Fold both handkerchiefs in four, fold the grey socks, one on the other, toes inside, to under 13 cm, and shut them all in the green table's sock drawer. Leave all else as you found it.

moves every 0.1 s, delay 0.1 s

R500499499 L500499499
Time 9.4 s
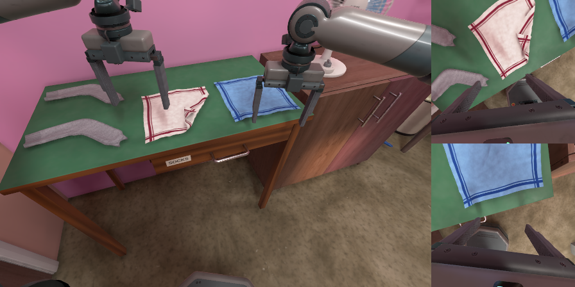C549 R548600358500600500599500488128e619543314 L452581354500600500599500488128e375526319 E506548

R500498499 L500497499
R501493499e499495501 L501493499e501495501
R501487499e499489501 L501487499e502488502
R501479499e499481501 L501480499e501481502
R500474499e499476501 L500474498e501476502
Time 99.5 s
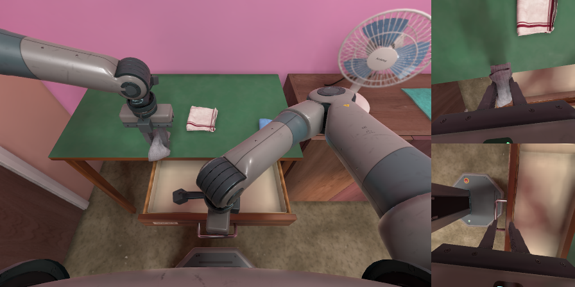C555 R503650286500600500514500599033e573586333 L456636338500600500600500499031e379537321 E500554

R510482545501525499500 L512522449
R511483546501525499504 L510533457
R513484545501525499500 L507544472
R516485545501526500500e532482496 L505550485e511539508
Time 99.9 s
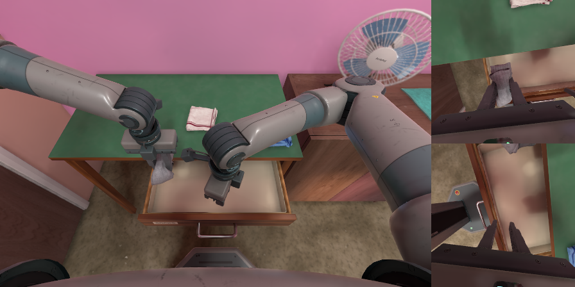C555 R507644302501600500543500590037e584580334 L460643320500600501600500499031e382543323 E500554

R519487544501527500500 L502553494e510538506
R522489544501527499503 L501552497
R525491542501527499500 L500547498
R527492541501526499500 L500541499
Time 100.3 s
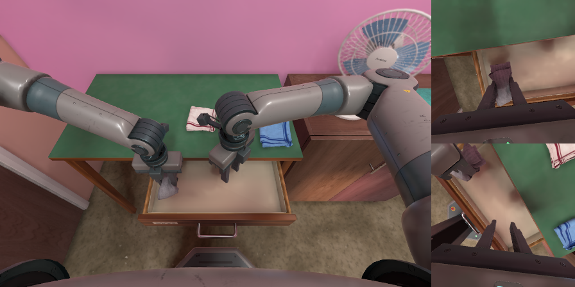C555 R513639318502600500570499572040e595574332 L461661317500600500600500499031e385557326 E500554

R528494540501526499500 L500531500
R529494540501526499503 L500522499
R530495539501527499500
R530495540502527499500 L501504499500500500521
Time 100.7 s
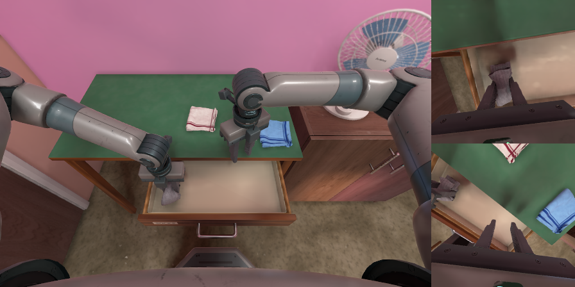C555 R523637333503600499589498546043e605571328 L460674317500600500600500499031e386566325 E500554

R530495540502526499500 L501499500
R530496540502524499500 L501498500500500500529
R530497540502522499500
R529498540501520499503 L500498499500500500516
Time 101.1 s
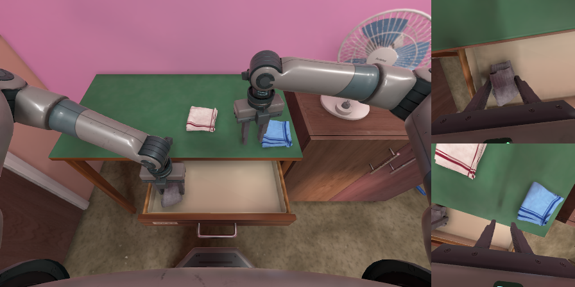C555 R533636348504600499599496515043e612570325 L461675317500600500600500499072e387567325 E500554

R528500539501515500500e508495496
R525501536501511500500 L500497499
R520502529 L500493499
R514502520501503500500 L500486499
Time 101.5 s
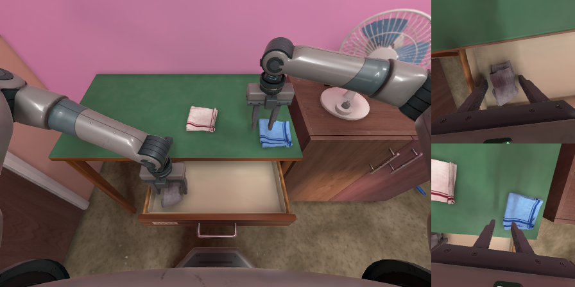C555 R543636362504600499600496494046e616568323 L461675317500600500600500499088e386567325 E500554

R507501510 L499473499e499478502
L500460499500500500491
L500448499
L500441500500500500474
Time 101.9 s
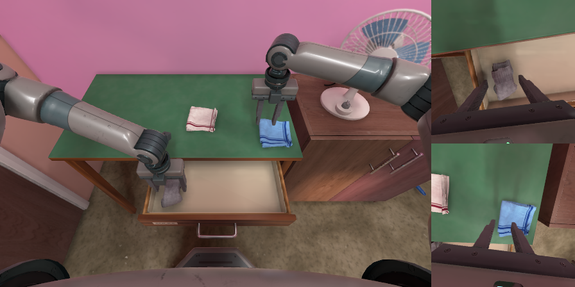C555 R547637367504600499600496491046e617568322 L460667316500600500600500499088e386561326 E500554

L501439505
L503442514500501500495e498453497
R500499499 L507456531
L511472547500502499500
